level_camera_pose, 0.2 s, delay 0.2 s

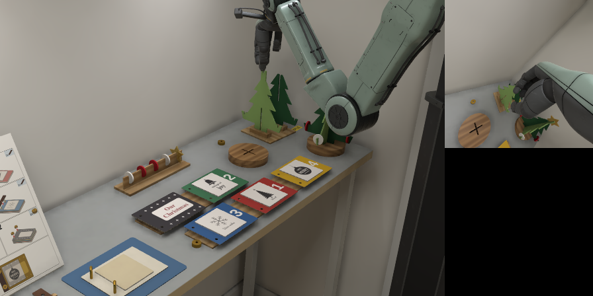R 143 584 1738, 0 100 7, 3 -7 100, 21, tips 19 36 148, 31 76 149, 8 77 149, -13 48 79. Camera 862, 2 44 90, 100 -5 0
R536646685500600507503493600021t500500500i500500500m500500500r500500500

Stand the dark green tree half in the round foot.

R543646701504600509531490594024t500498501i500502500m501501500r500500501
